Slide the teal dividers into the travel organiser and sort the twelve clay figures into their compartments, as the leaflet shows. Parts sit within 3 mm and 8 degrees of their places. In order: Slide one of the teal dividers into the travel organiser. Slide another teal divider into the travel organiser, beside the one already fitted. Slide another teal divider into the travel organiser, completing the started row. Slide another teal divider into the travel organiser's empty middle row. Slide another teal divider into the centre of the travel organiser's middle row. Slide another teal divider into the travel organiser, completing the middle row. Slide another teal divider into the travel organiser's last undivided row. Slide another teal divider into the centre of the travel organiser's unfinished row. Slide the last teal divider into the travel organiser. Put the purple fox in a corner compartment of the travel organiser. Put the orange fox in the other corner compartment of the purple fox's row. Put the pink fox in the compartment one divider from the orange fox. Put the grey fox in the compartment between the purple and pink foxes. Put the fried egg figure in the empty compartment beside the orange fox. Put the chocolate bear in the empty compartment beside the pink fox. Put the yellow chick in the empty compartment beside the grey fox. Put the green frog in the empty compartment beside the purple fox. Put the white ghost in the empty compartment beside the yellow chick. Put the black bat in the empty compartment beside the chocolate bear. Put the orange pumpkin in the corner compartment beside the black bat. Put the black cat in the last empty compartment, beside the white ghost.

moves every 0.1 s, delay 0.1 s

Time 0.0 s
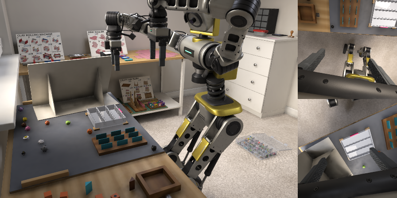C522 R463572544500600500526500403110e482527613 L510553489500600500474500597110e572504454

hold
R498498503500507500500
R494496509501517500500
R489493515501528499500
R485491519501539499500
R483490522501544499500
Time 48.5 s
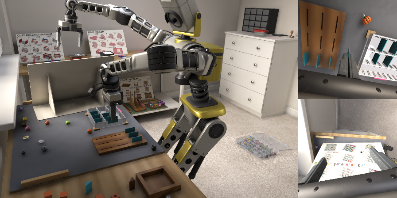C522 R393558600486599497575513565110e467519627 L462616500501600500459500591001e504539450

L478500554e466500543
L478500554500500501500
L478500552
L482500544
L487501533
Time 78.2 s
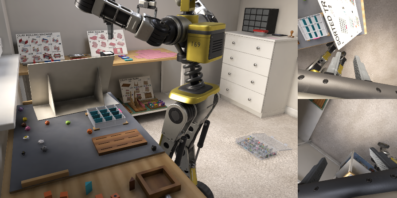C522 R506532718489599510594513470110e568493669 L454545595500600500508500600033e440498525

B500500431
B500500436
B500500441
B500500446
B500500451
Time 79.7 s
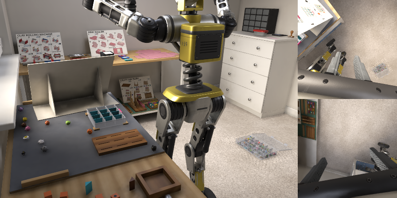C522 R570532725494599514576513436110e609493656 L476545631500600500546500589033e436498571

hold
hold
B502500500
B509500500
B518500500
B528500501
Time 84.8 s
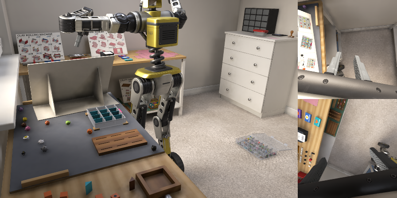C522 R497532820492599512586513452110e548493760 L386569652465591477484519597033e397530594

L494502488e507502488
L494503488499498500500e507503488
L494503489e506503490
L494503489500499500500e507503490
L494503489500499501500
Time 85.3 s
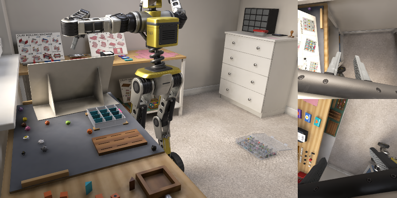C522 R497532820492599512586513451110e548493760 L383570646466591475481519596033e401531588

L495503490500499501500
L495503490500498500500
L493504485
L486509470501497498500
L479513455501495497500e534498467
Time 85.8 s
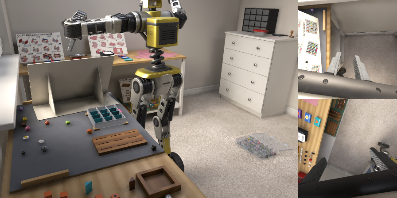C522 R497532820492599512586513451110e548493760 L379572639466591474479519596033e405533583

L476514448502495497500e539487466
L475513447502495498500e537491472
L475513447502495498500e531498480
L475514448502495497500e524501486
L476514448502495497500e518502491
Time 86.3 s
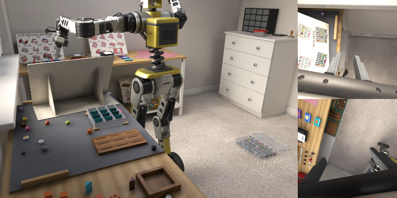C522 R497532820492599512586513451110e548493760 L366580609474593475470517594033e424531568

L476514448502495497500e511503495
L476514448502495498500e505502498
L475514449502495498500e500502500
L475514449502495498500e494505503
L475514450502496498500
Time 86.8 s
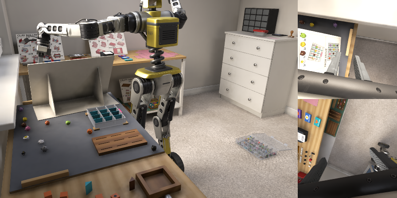C522 R497532820492599512586513451110e548493760 L352588577483596477461515591033e429533565

L477514453502496498500
L479514459502496498500
L484518472501497499500
L490522483
L493522491500500500500
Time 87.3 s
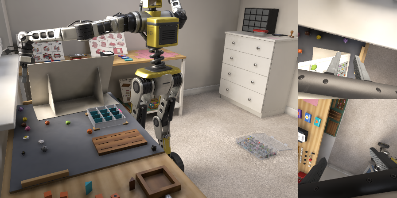C522 R497532820492599512586513451110e548493760 L343598557487597478456514589033e421535570

L495521496
L497519497
L498515498
L499508499
hold
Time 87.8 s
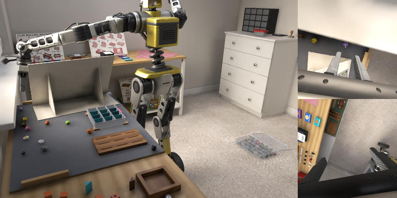C522 R497532820492599512586513451110e548493760 L341607555487597478456514589033e418537572

hold
L500501499
L499507494501499500500
L497514490
L496520491
L497523494
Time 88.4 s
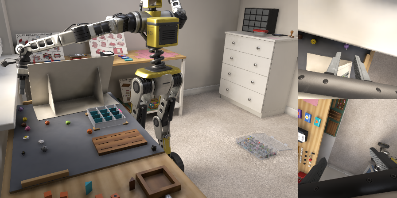C522 R497532820492599512586513451110e548493760 L340611552487597479456513589033e416539574

L497523495
L497521495
L497519496e493516511
L498518496e494518511
L498517495e494519513
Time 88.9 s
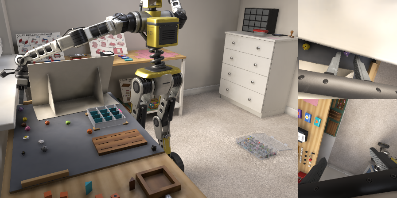C522 R497532820492599512586513452110e548492760 L339622549487597479456513589033e411545579

L497516495e494522516
L498513498e495518514
L499507500e497510508
L500503500e499505504
L500501500500499500482e500502503
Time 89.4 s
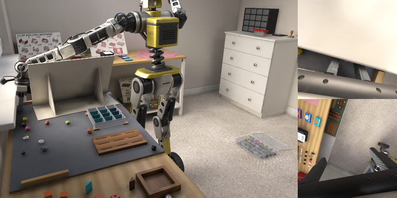C522 R497532820492599512586513451110e548493760 L338630548487597479456513589033e408554586

hold
hold
hold
hold
L501494501
L502485503e513497485
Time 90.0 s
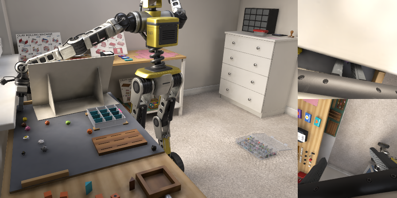C522 R497532820492599512586513451110e548493760 L338630548487597479455513588019e408554586

L504476505
L504470506
L504468507
L505467507
L505467507
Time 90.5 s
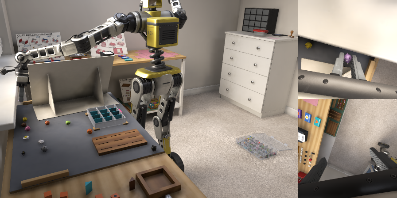C522 R497532820492599512586513451110e548493760 L340616550487597479455513588019e416550577

L505468507
L504463507
L503457506
L502449503
L501441501
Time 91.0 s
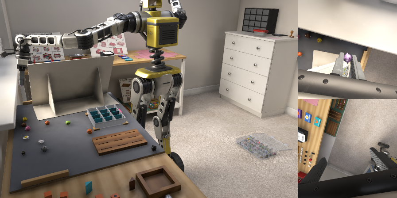C522 R497532820492599512586513451110e548493760 L342592554487597479455513588019e421542571

L500440500
L499443500
L499456500
L500472501
L500486500
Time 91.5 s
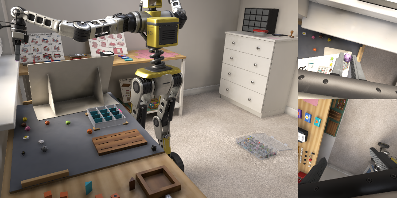C522 R497532820492599512586513451110e548493760 L342563555487597479455513588019e417533573

hold
hold
hold
hold
B500500491
B500500475
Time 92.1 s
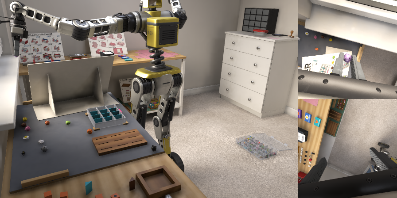C522 R498532820492599512586513451110e549493760 L342561555487597479455513588019e416533574

R501500501 L499500502 B500500460
R502501501 B500500456
B500500464
L500500499 B500500482
R498499499 L500500498 B497500496
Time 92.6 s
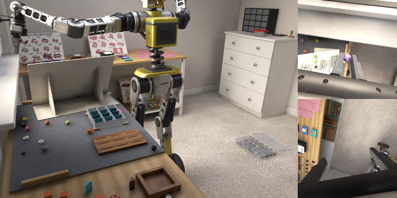C522 R519532821493599513579513441110e562493755 L331561578485597481467513593019e407533586

B490500501
B480500500
B472500499
L501500498 B464500498
B457500497
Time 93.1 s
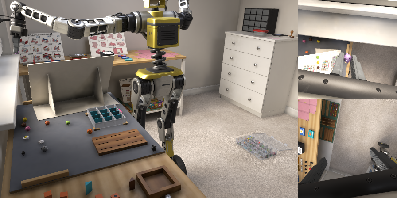C522 R525532812494599513579513440110e568493743 L334561570485597481468513594019e411533576

B450500496
B445500496
B440500497
B437500497
B434501496
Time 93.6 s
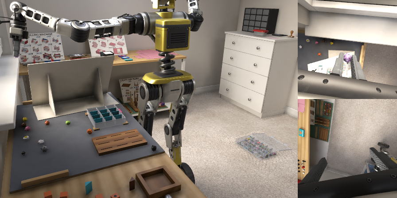C522 R540532785494599513578513439110e583493714 L346561546484597481469513594019e424533549

B432501496
B432500496
B433500496
B435500496
B437500496
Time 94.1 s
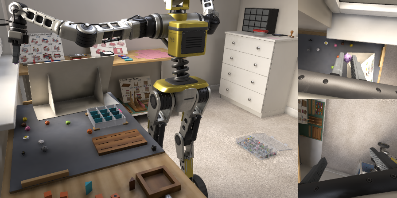C522 R557532753494599513577513438110e596493686 L360561517484597482470513595019e436533523

B441500496
B446500497
B452500497
B459501498
B466501498
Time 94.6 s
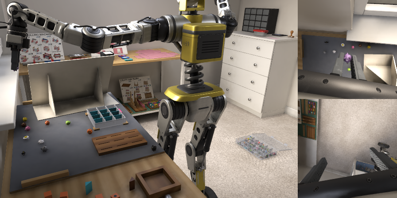C522 R573532722494599514576513437110e613493652 L373561489484597482472513595019e450533492

B474500498
B482499499
B491500500
B498500503
B500500513
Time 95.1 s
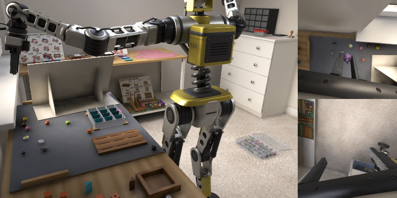C522 R578532712494599514576513436110e616493644 L377561479484597482472513595019e453533484

B500500527
R499499499 L501500498 B500500540
L501501497 B500500551
B499500561
R499500500 L500500499 B499500568
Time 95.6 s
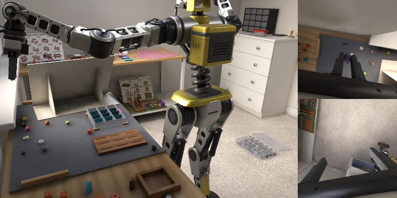C522 R553532713492599512584513448110e599493652 L388561454487597480459513590019e465533467

B500500571
B500500572
B500500570
B500500565
B500500557
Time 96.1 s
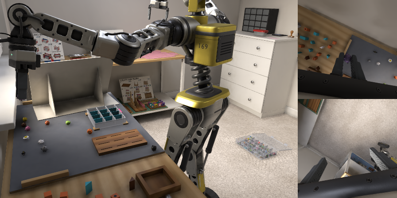C522 R508532704490599510595513473110e569493657 L420561409492597477436513576019e490533443

B500500547
B500500536
R501500501 L500499501 B500500523
L499500501
R502500501 L498500502
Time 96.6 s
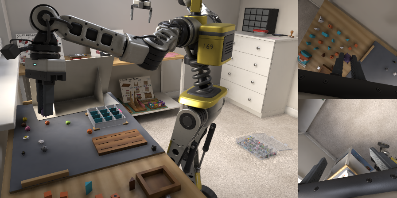C522 R487532694488599509598513487110e556493657 L440561390496597476426513566019e503533435

hold
hold
hold
L499503507500503500500
L497508517500508500500
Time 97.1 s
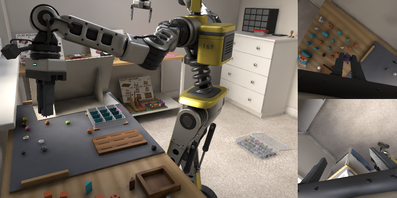C522 R488532695488599509598513486110e557493657 L439561391496597476426513566019e502533435

L495514531500515500500
L493519544500521500500
L493523553501524500500
L492525557501526500500
L491526557501527500500
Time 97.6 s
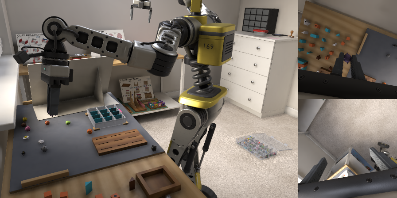C522 R487532695488599508598513486110e556493657 L436570410489597477450514585019e511538434

L491526557501527500500e504510501
L492525558501527500500
L492525558501527500500
L492525558500526500500
L492525557500526500500e486499502
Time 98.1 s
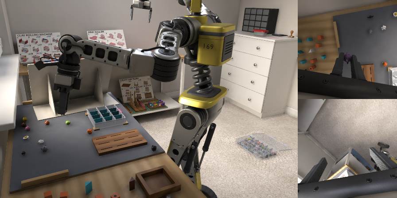C522 R487532695488599508598513486110e556493657 L431586445479597487503514599019e511541434

L492525557501527500500e481501504
L492525558501527500500
L492525558500527500500
L492525558500527500500
L493525557501527500500
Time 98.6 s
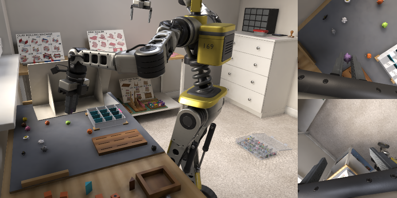C522 R487532695488599509598513486110e556493657 L426600477476597499552514585019e496538438

L493525557501526500500
L493524557500526501500
L493524555500526501500
L494524545501521500500
L496523533501515500500
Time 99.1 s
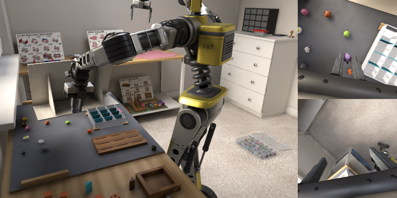C522 R487532695488599509598513486110e556493657 L422614508478597511586514550019e472531451

L497523519500509500500e481501519
Re499502500 L498524507500504500500e489506512
L499521502e495507507
L500517500
L500509500
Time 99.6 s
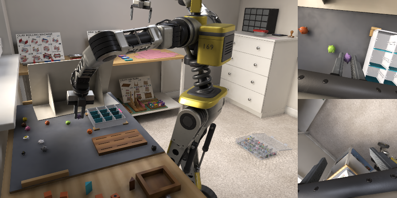C522 R487531695488599509598513486110e556493657 L421625515480597514591513540019e466532457

hold
hold
L500500500
L500501500
L500504500
L500506500
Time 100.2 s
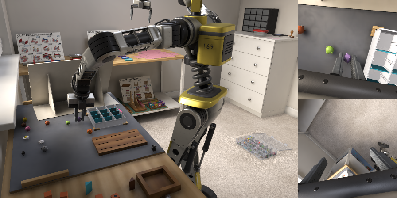C522 R487532695488599508598513486110e556493658 L421628515480597514591513540019e465533458

L500505500
L500503499500500500514
hold
hold
hold
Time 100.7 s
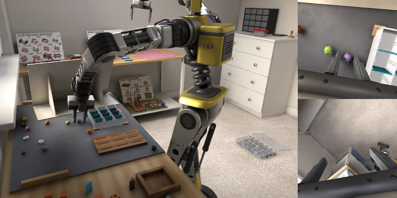C522 R487532695488599508598513486110e556493658 L421630515480597514591513540033e464534459

L500499500
L501494499
L502487499499499500500
L502481499497493496500
L500480500495488491500
L497487501493484487500
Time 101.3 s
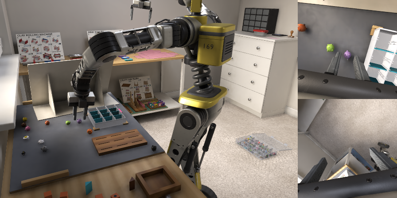C522 R488532695488599508598513486110e556493658 L422625515481598511589512544033e466533457

L496495503493482486496
L498504503496487490500
L500509501498494495500
L500507500499498498500
hold
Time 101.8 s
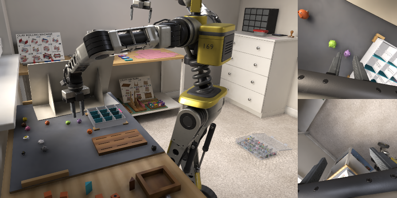C522 R487532695488599509598513486110e556493658 L421623516500600500577500564029e459533466

hold
hold
L500503500
L500505500
L500507499500499500500
L500508500
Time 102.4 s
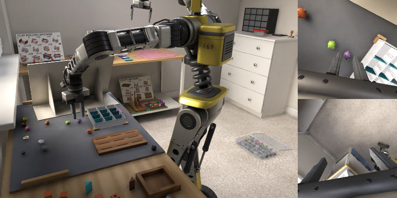C522 R487532695488599508598513486110e556493658 L421625516500600500577500564029e459533467

L500506500
L500502500500500500481
hold
hold
hold
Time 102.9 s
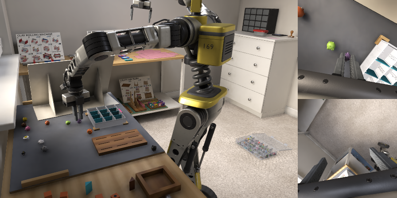C522 R487532695488599508598513486110e556493658 L421627516500600500576500565014e458534467

L500499500
L500492500
L500484500500501500500
L501478502500504500500
L503476504500510500500e503491494
L506483509500523500500e500492499
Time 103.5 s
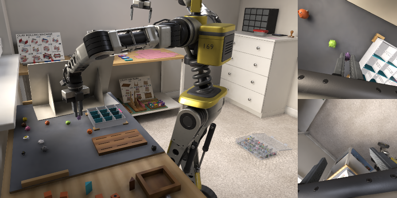C522 R487532695488599508598513486110e556493658 L421619516500600500579500561014e460531464

L509492514500535500500
L510497517500542500500
L510498518500544500500
L511499517500544500500
L511499517500543500500
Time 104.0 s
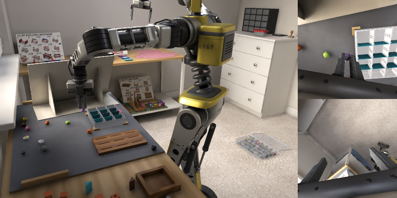C522 R487532695488599508598513486110e556493658 L426616525500600500600500493014e458531468

L511499518500543500500e493498511
L511499518500544500500e493496512
L510499517500544500500e494497511
L510501516500541500500e494499511
L507505512500530500500
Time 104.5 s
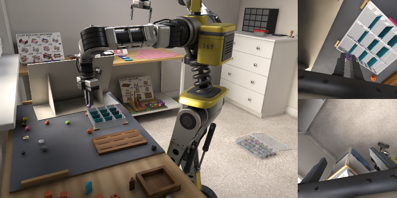C522 R487532695488599509598513486110e556493658 L432615534500600500562500421014e455530474

L504508507500518500500
L502506503
L501502500500502500500
hold
hold
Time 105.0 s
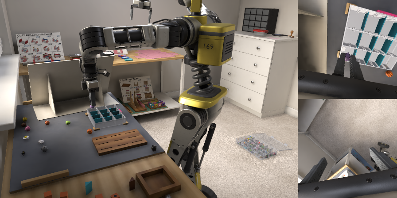C522 R487532695488599508598513486110e556493658 L434618537500600500541500409014e454530476

L499504499500501500500
L500508498500502500500
L500514499
L500518500
L500515500
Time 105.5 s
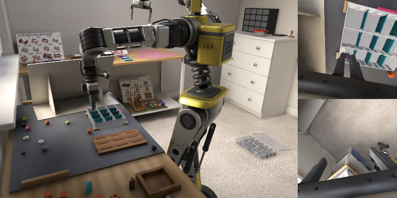C522 R487532695488599508598513486110e556493658 L434622536500600500539500408014e453533477

L500508500
L500504500
L500502500
L500501500
hold
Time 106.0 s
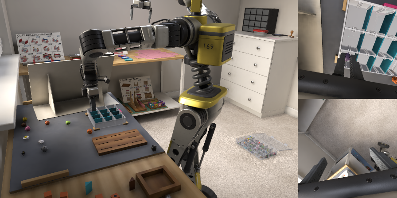C522 R487532695488599508598513486110e556493658 L434626536500600500539500408014e453534478

hold
L500500500500500500510
L500500500500500500503
hold
hold
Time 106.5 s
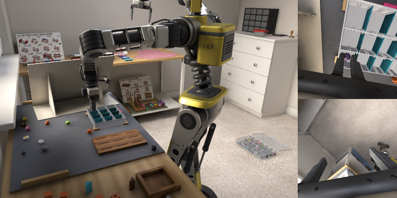C522 R487532695488599508598513486110e556493658 L434626536500600500539500408017e453534478

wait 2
L500491500
L498484499500499500500
L491483495500495500500
L482488490500490499512
L467493483500482500500
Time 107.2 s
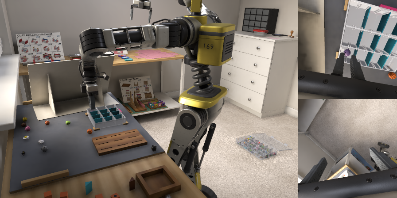C522 R488532695488599508598513486110e556493658 L431620535500600500544500410019e454532475

L455498476500475500500e500497499
L449500472500471500500
L445500472500470500500
L445500471500470500500
L447500471500471501500
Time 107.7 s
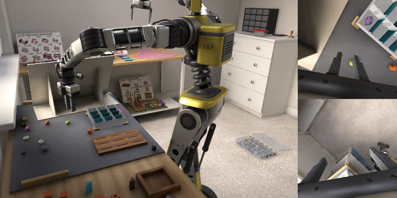C522 R487532695488599508598513486110e556493657 L405619521501600500582500443029e453533478

L455502476500475501500
L466505482500481500500
L480511489499489500500
L491514496499495501500
L497509499
